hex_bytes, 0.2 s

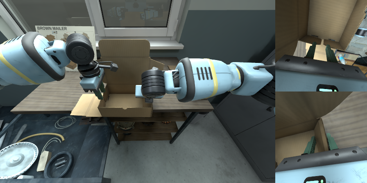R 48 356 324, 1 84 54, 100 1 -3, 38. L -169 311 298, 1 100 7, -2 7 -100, 33. Base. Head 0 45. Camera 1149, 0 71 71, 100 0 0

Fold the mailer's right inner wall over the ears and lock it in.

7EF89B8108037EC800D65800800800800800800AE4800800800800800
